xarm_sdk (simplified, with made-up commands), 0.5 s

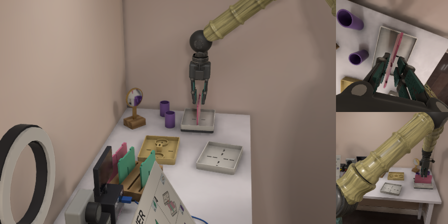R 755 -518 115, 0 0 -100, -97 -23 -1, 22. Base. Camera 280 1058 765, 33 -86 -40, -93 -36 0
arm.set_servo_cartesian([755.2, -518.3, 115.2, -179.7, 0.0, -76.6])
arm.set_gripper_position(167)
base.move(0.0, 0.0, 0.0)

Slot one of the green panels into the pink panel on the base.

arm.set_servo_cartesian([756.1, -446.7, 162.4, -180.1, 0.1, -77.6])
